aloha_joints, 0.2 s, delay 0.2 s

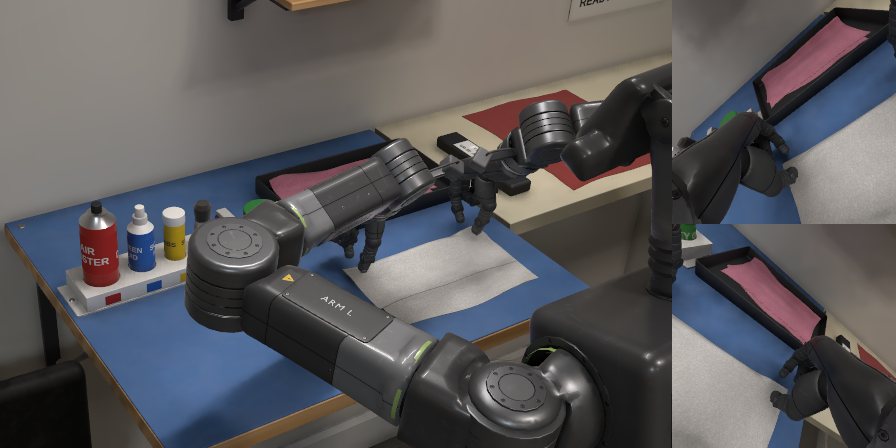R joints 123 46 -107 111 66 -66 71, 581 -166 27, 1 2 -100, 100 3 1, 12, tips 15 28 124, 16 64 125, 6 44 72, -10 41 63, -21 39 57. L joints 112 27 -92 103 60 -79 78, 582 41 27, 1 -1 -100, -100 4 -1, 12, tips 15 -28 124, 16 -64 125, 7 -45 71, -10 -41 63, -22 -40 55. Torso joints 126. Base. Camera -438 806 880, 69 -49 -53, -55 -83 5
[1.953, 0.466, -1.609, 1.800, 1.043, -1.385, 1.363, 0.12, 0.015, -0.028, 0.124, 0.016, -0.064, 0.125, 0.007, -0.045, 0.071, -0.010, -0.041, 0.063, -0.022, -0.040, 0.055, 2.151, 0.797, -1.861, 1.931, 1.144, -1.145, 1.237, 0.12, 0.015, 0.028, 0.124, 0.016, 0.064, 0.125, 0.006, 0.044, 0.072, -0.010, 0.041, 0.063, -0.021, 0.039, 0.057, 0.126, 0.000, 0.000, 0.000]

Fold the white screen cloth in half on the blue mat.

[1.999, 0.478, -1.567, 1.857, 1.097, -1.452, 1.377, 0.19, 0.015, -0.024, 0.124, 0.015, -0.070, 0.125, 0.007, -0.044, 0.074, -0.010, -0.041, 0.066, -0.022, -0.040, 0.058, 2.205, 0.824, -1.823, 1.987, 1.202, -1.209, 1.230, 0.18, 0.015, 0.024, 0.124, 0.014, 0.070, 0.125, 0.006, 0.044, 0.074, -0.010, 0.041, 0.065, -0.021, 0.039, 0.060, 0.126, 0.000, 0.000, 0.000]
